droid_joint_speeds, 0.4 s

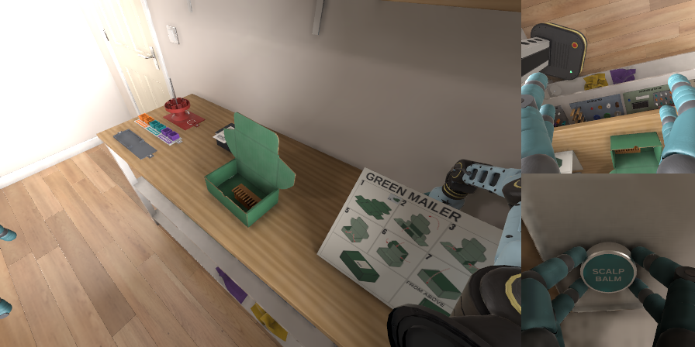R joints 72 77 -123 41 -53 49 109, 317 -733 21, 5 -11 -99, 91 41 0, 42, tips 19 -28 131, 19 30 131, -19 29 131, -19 -29 131. L joints 109 75 -88 121 -75 104 64, 379 291 330, 0 0 -100, 96 26 0, 112, tips 19 66 131, 19 -67 131, -19 -67 131, -19 66 131. Torso joints 807. Base. Camera 128 -31 650, 66 -26 -71, -36 -93 0

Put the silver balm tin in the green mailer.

[-0.01, -0.01, 0.00, -0.01, 0.01, 0.00, -0.01, 0.78, -0.001, 0.016, -0.005, 0.000, -0.026, -0.007, 0.000, -0.027, -0.007, 0.000, 0.026, -0.007, 0.00, 0.00, 0.00, 0.00, 0.00, 0.00, 0.00, 0.00, 0.000, 0.000, 0.000, 0.000, 0.000, 0.000, 0.000, 0.000, 0.000, 0.000, 0.000, 0.000, 0.000, 0.000, 0.000, 0.000]
